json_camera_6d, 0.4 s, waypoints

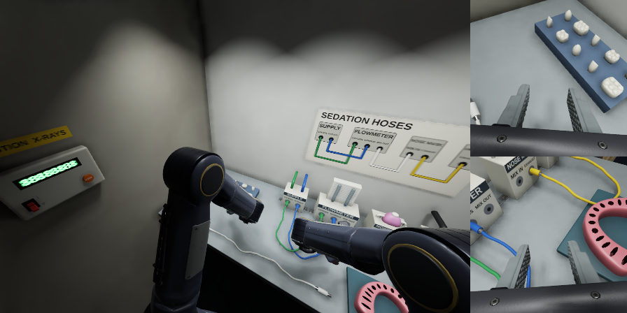R 383 330 560, 79 46 41, 13 53 -84, 45. L -14 213 749, -32 13 94, 91 -22 34, 45. Base. Camera 718, 0 -85 -53
{"right": {"position": [0.383, 0.330, 0.560], "rotation": [0.601, -0.714, -0.358, 0.130, 0.530, -0.838], "gripper": 0.045}, "left": {"position": [-0.014, 0.213, 0.749], "rotation": [-0.250, -0.967, 0.046, 0.913, -0.219, 0.345], "gripper": 0.045}, "base": [0.000, 0.000, 0.000]}

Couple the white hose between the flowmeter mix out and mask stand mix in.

{"right": {"position": [0.337, 0.378, 0.519], "rotation": [0.581, -0.566, -0.585, -0.318, 0.503, -0.803], "gripper": 0.045}, "left": {"position": [-0.113, 0.243, 0.733], "rotation": [-0.463, -0.881, -0.095, 0.643, -0.408, 0.648], "gripper": 0.045}, "base": [0.000, 0.000, 0.000]}
